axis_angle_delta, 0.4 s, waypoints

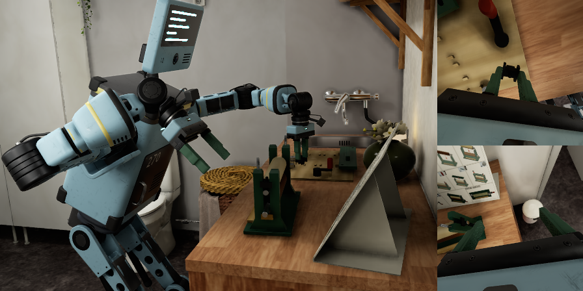R 464 -442 1140, 70 -6 -71, -8 -100 0, 110. L 563 292 972, 1 -2 -100, -52 -85 1, 31. Base. Camera 779 -1350 1381, -31 93 -21, 95 30 -6

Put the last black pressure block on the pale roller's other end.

right position: 0.0 0.0 0.0
left position: -1.8 -10.4 11.9; rotation: 0.02 0.01 1.00 16.0; gripper: 2.8
base: 0.0 0.0 0.0
